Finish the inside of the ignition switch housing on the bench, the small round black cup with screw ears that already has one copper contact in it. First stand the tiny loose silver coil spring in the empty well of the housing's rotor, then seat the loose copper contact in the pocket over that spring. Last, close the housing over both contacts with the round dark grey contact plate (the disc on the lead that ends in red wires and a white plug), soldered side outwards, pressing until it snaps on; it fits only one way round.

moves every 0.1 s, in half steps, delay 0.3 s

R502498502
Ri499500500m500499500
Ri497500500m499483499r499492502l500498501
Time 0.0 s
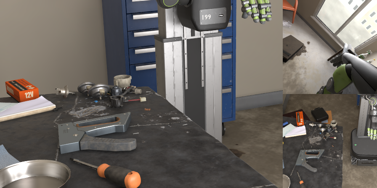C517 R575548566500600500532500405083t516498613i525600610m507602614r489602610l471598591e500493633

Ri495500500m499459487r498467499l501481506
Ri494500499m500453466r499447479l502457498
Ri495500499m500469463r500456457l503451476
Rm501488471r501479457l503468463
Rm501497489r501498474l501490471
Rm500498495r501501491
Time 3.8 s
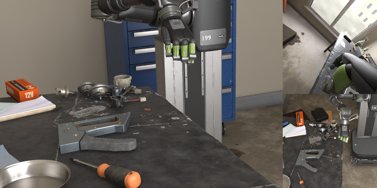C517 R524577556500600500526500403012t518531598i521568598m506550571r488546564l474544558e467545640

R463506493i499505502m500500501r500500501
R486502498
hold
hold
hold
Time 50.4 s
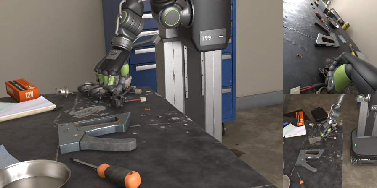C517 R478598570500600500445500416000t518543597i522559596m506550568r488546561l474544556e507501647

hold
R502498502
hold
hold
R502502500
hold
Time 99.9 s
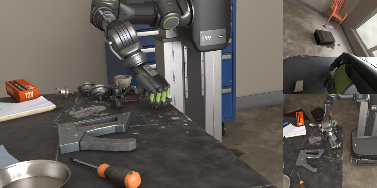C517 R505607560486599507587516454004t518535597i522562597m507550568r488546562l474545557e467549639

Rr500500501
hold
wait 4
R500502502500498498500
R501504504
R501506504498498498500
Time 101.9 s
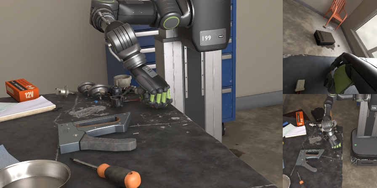C517 R505608560487599506588514455004t518536598i521563597m507550570r488546563l474544558e467550639

Ri500499500m500500498r500500498
Ri500499499
Rt500502500
Rl500501500
hold
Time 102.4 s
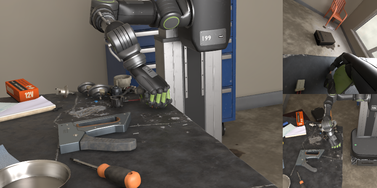C517 R505608560487599506588514455004t518535597i521562596m507550568r488546561l474544556e467550639

hold
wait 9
R500496500
hold
R502494500
R502494502
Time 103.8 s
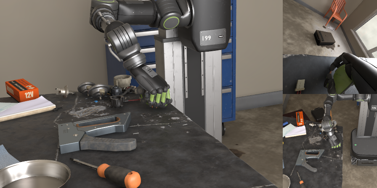C517 R504608560487599506588514455004t518536597i522562596m507550568r488546561l474544556e467550639

hold
hold
hold
Rt500501499i500499500
Rt500500499i500499500
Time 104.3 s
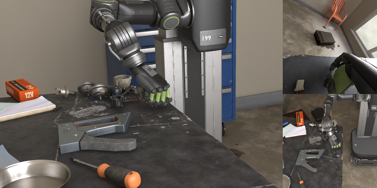C517 R504607560487599506588514455004t518536597i522562596m507550568r488546561l474544556e467550639

Rt500499500i500501500
Rt500498500i500502500
Rt500497500i499504500
Ri499505501m500500502r500500501l500500501
Ri499504501r500500502l500500502
Rm500500502
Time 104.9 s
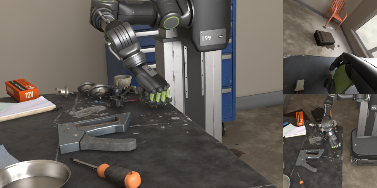C517 R504607560487599506588514455005t518535597i522563596m507550568r488546561l474544556e467550639

Rr500500502
Ri500501500m500500501l500499501
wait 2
R500502498502504502500
R499504496502506502500
R499504496
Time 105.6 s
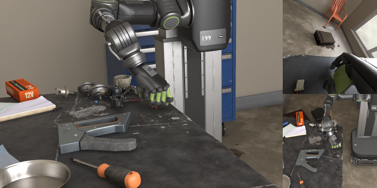C517 R504607560487599506588514455010t518532597i521568597m507550570r488546563l474544558e467550639

R500500500500502502500
hold
hold
hold
R502500500
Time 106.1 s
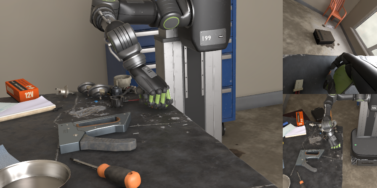C517 R504608559487599508587516452010t518532597i521569597m507550570r488546563l474544558e468549638

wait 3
Rt500505500i500496500
hold
Ri500496500
Ri501495499
hold
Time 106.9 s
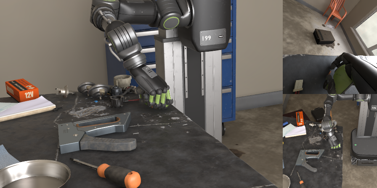C517 R504608559486599508586516452009t518533597i521568597m507550570r488546563l474544558e468548638

Rt500497500i500499500
Rt501498499m500500499r500500499l500500499
Rt501501499i500499499m500500498r500500498l500500498
Ri500498499
Rm500500498r500500498
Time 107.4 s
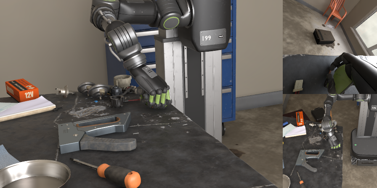C517 R504608559486599508586516452004t518536597i522563597m507550570r488546563l474544558e468548638

Rt500501500l500501499
hold
hold
hold
hold
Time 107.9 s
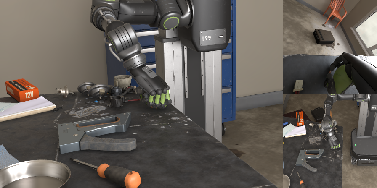C517 R504608559486599508586516452004t519536597i522562596m507550568r488546561l474544556e468548638

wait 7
R500498502i500499500
R500496502
R502494502
R502492502m500500501r500500501
hold
Rl500500501
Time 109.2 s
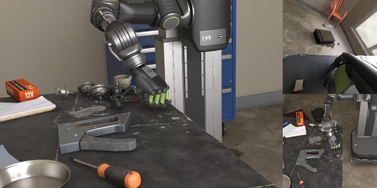C517 R504608559486599508586516452004t519536597i521562597m507550568r488546561l474544556e468548638

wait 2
Rt500501500i500500499
Rt500500499i500499500l500500499
Rt500499500i500501500
Rt500498500i500502501
Rt500496501i499505501
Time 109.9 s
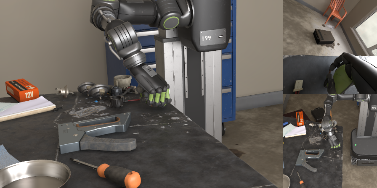C517 R504607559486599508586516452004t519536597i521562597m507550568r488546562l474544557e468548638

Ri499506501m500500501r500500501l500500501
Rt500499500m500500502l500500502
Rr500500502
hold
hold
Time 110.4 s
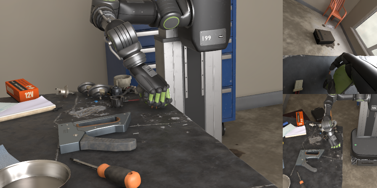C517 R504607559486599508586516452009t519532597i521566597m507550569r488546562l474544556e468548638

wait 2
R502500500500492498500
R502500500498482498500
R502500500498476498500
R502500500500478498500
R502502500500486498500
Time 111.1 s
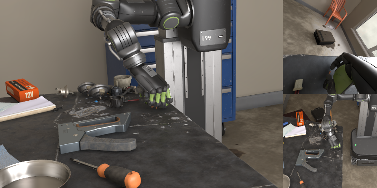C517 R504607559486599507587516454010t519533597i521569598m507550570r488546564l474544558e468548638

hold
hold
hold
R500498502
hold
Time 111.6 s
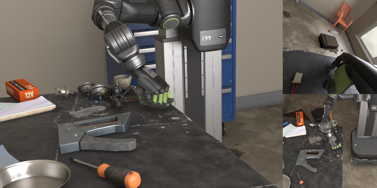C517 R504608559487599505593514467010t519533597i521569598m507550570r488546564l474544558e470547636

hold
hold
R500500502
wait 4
Rt500505500i501495499
hold
Ri501495499
Ri501495499
Rt500497500i500499500
Rt500498499m500500499r500500499l500500499
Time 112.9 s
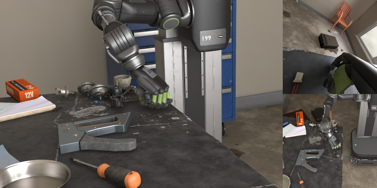C517 R504608559487599505593514467005t519536597i521565597m507550570r488546564l474544558e470547636

Rt500500499i500499499m500500498r500500498
Ri500498499
Rm500500498r500500498l500500499
Rt500500501i500500501m500500502r500500502l500499501
Rt500501500i500499500m500500501r500500501
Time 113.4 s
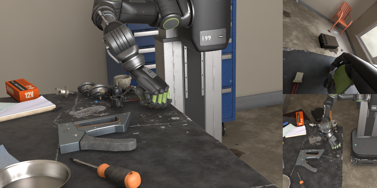C517 R504608559487599505593514467004t519535597i522563596m507550569r488546562l474544557e470547636

Rl501500500
Rt500502500m500500499r500500498
Rm500500498l500500498
Rl500500499
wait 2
Rt500501499
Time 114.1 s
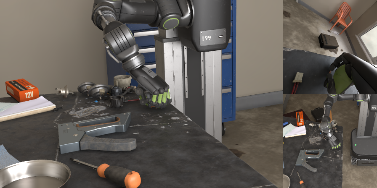C517 R504608559487599505593514467004t518536597i521562597m507550568r488546561l474544556e470547636

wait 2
R502496502
R502494502
R500492502
R500492502
hold
R502496500
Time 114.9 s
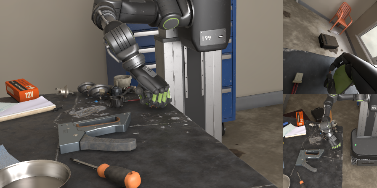C517 R504607559487599505593514467004t518536597i521562597m507550568r488546561l474544556e470547636

hold
hold
hold
Rt500501500
Rt499500500i500499500
Rt500499500i500501500
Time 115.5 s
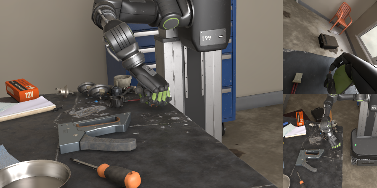C517 R504606559487599505593514467004t518536597i521562597m507550568r488546561l474544556e470547636

Rt500498500i500502500
Rt500496500i499505501
Ri499506501m500500502r500500501l500500501
Rt500499500r500500502l500500502
Rm500500502
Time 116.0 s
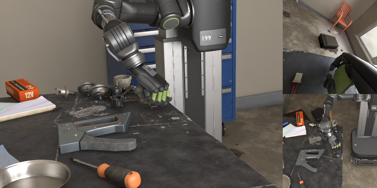C517 R504606559487599505593514467005t518534597i521563597m507550568r488546561l474544556e470547636

hold
Rm499500501r500500501
hold
Rm500500501
hold
R502498502500496500500
R502498502500486500500
R502500502500474500500
R502500502500468500500
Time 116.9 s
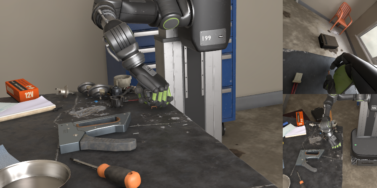C517 R504606559487599505593514467010t518533597i521569598m506550571r488546563l474544558e470547636

R502500502500468500500
R502500502500468500500
R502500502500466500500
R502500502500466500500
R502500502500466500500
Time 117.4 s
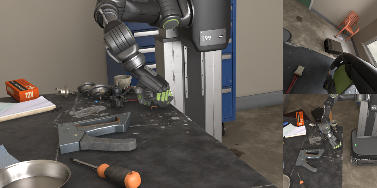C517 R504607559486599502598514486010t518533597i521569598m507550571r488546564l474544558e473545632

R503500504500468500500
R503502504500470502500
R502500502500480502500
R502500500
R500500502
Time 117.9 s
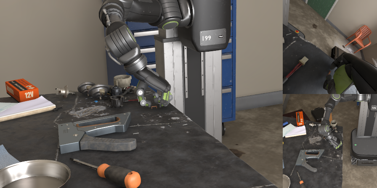C517 R504607559487599498598513515010t518533597i521569598m507550571r488546564l474544558e478544626

hold
hold
hold
hold
hold
hold
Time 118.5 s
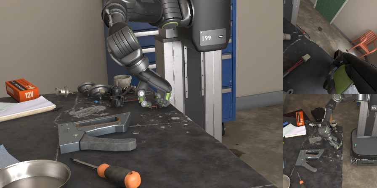C517 R505608559486599497596514524010t518533597i521569598m507550571r488546564l474544558e480544624

hold
R500498500
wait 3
Rt501504500i501495499
hold
Rt500504500i500495499
Ri501495499
Ri501495499
Rt500497500i500499500
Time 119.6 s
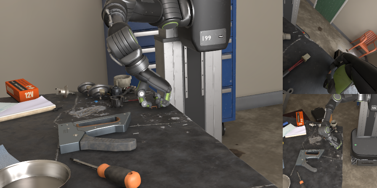C517 R504608559486599497596514524007t518534597i521566597m507550571r488546564l474544558e481544624

Rt501499499m500500499r500500499l500500499
Rt501502499i500498499m500500498r500500498
Rt500502499l500500498
Rm500500498r500500498
Rt500504501i501496499m500500502r500500502l500500501
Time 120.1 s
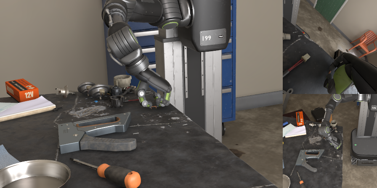C517 R504608559486599497596514524004t518535597i522562597m507550571r488546563l474544558e481544624

Rt500504501l500500502
Rt500504501
Rt500505500
Rt500505500
Rt500501500
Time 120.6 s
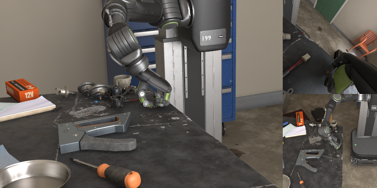C517 R504608559486599497596514524000t519539597i523558595m507550570r488546563l474544557e481544624

Rt500501499i500498499m500500498r500500499l500500499
Rr500500498
R500494502m500500498l500500498
R500490502m500500498r500500498
R502484502
R502482502
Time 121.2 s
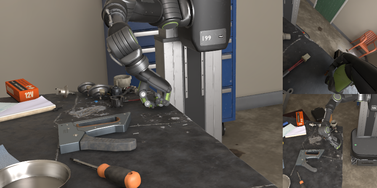C517 R504608559486599497596514524000t518543598i522556595m507550570r488546563l474544557e481544624

R502486502
hold
hold
hold
R500498502t500500499i500500499
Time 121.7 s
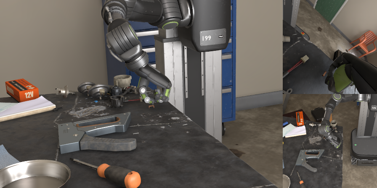C517 R505605559486599497596514524000t518542597i522556595m507550568r488546561l474544556e481543625

Rt500496499i499505501m500500501r500500501l500500501
Rt500492500i498510502m500500502r500500502l500500502
Rt500491501i498511503
Rm500500502r500500502
Rt500496500r500500501
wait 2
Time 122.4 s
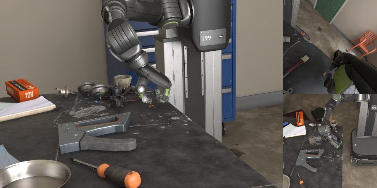C517 R504605559486599497596514524007t518535597i521566597m507550570r488546563l474544558e481543625

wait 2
R495504509500502500500
R488508514500504500500
R490506512
R497500507498502498500
R502498502
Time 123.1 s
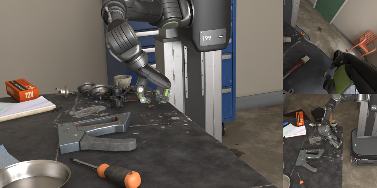C517 R504605559486599497596514523010t518532597i521568598m507550571r488546564l474544558e480543625

hold
hold
R500506502
R500512502
hold
hold
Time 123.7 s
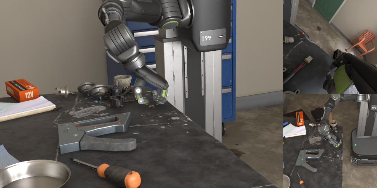C517 R503606560487599497597514521010t518532597i521568598m507550571r488546564l474544558e478544627

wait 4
Rt500505500i501495499
hold
Ri501495499
Ri501495499
Rt500499500i501495499
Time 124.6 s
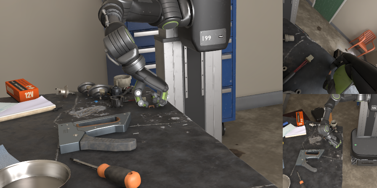C517 R503608560487599497597514521010t518532597i521568598m507550571r488546564l474544558e478544627

Rt500498499i500499499m500500499r500500499
R500500500m500500498r500500498l500500499
Rt501503499i500499499l500500498
Rt500502500m500500498r500500498
R502498502
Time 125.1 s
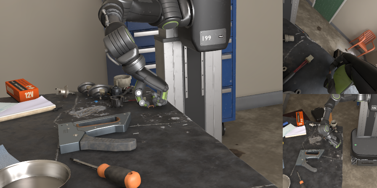C517 R503608560487599497597514521004t518535597i522561597m507550570r488546563l474544558e478544627

Ri500498499
hold
hold
hold
hold
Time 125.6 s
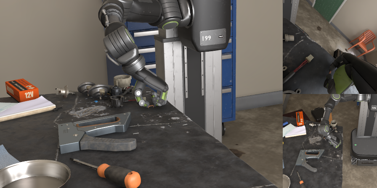C517 R503608560487599497597514521004t518535597i522561596m507550568r488546561l474544556e478544627

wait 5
R502496502
R502494502
R500492502500510500500
R500490502500520500500
R500492500500528500500
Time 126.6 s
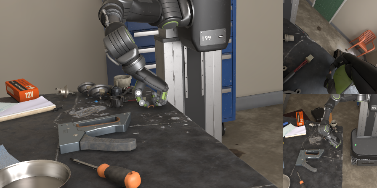C517 R503608560487599497597514521004t518535597i522561596m507550568r488546561l474544556e478544627

R500494500500534500500
R500496500500538500500t501503498i500499500
R500498502500538500500
R500498502500538500500
R500498500500540500500
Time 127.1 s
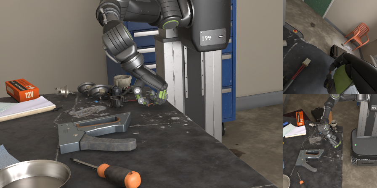C517 R503606560486599499599514504004t518535598i522561596m507550568r488546561l474544556e475544630

R500498500500540500500
R500500500500538500500
R500502502500534500500
R502502502498528500500
R502500502498516500500
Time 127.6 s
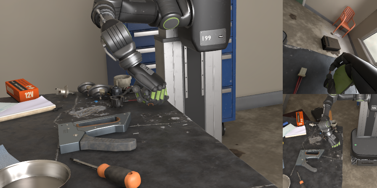C517 R502606560487599504596514474004t518535597i522561596m507550568r488546561l474544556e469547637

hold
hold
hold
Rt500502499
hold
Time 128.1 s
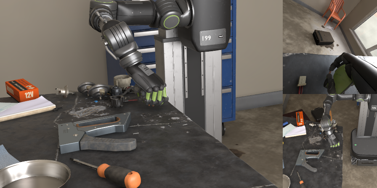C517 R502606560488599506587513453004t518535597i522561596m507550568r488546561l474544556e466550641

Rt500501499
hold
Rm500500501r500500501
hold
Rl500500501
Rt500501500i500499500
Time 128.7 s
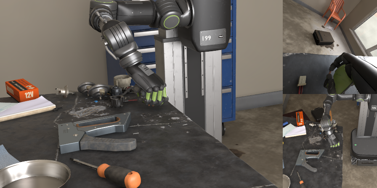C517 R502607560488599506587513453004t518535597i522561596m507550568r488546561l474544556e466550641

Rt500500501i500499500m500500499r500500499l500500499
Rt500499500i500501500l500500499
Rt500498499i500502500
Rt500496500i499506501m500500501r500500501l500500501
Ri499507501m500500502
Rt500499501r500500502l500500502
Rt500501500m500500502
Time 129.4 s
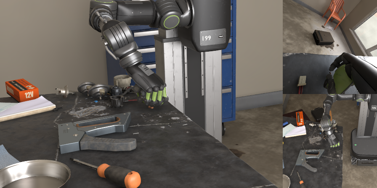C517 R502607560488599506587513453005t518534597i522561596m507550568r488546561l474544556e466550641

hold
Rr500500501
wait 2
R500498502500508498500t500498500i500502500
R500498502499514494500
R500496502499522490500t500498500
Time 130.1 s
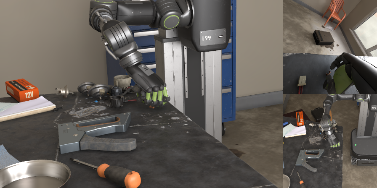C517 R502606560488599506587513453010t518533597i521569597m507550571r488546563l474544558e466550641

R500496502498528488500
R500498502498532486500
R500500502498532486500e490548526
R500498500498526488500
R498500502501520492500
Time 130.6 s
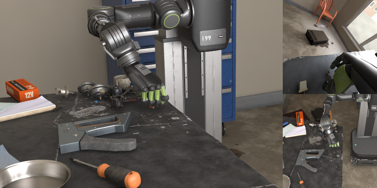C517 R502606560496600506579507439013t518531597i521571598m507550571r488546564l474544558e464556644

R500498502499514494500
R500500502499512496500
hold
hold
hold
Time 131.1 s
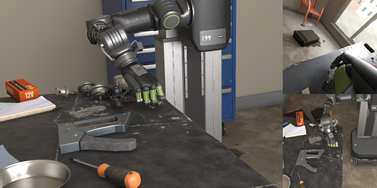C517 R502606560506600505566500425013t518530597i521571598m507550571r488546564l474544558e462565649

R504504501
R504508501
R502508502
R502504500
R502504500
hold
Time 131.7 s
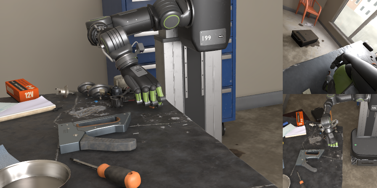C517 R502607560506600505565500424013t518530597i521571598m507550571r488546564l474544558e462566650

R500502502
hold
hold
hold
hold
hold
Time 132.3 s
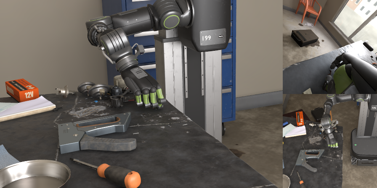C517 R502608560506600505565500424013t519531597i521571598m507550571r488546564l474544558e462566650

Rt501499501
hold
Rt501498501
Rt500498501
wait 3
R500500500t499499501
hold
hold
Rt499504500i500495499
hold
Rt500504500i501495500
Rt500503500i500496500
Ri500496499
Rt500502500i501495499
Rt500502500i501495499
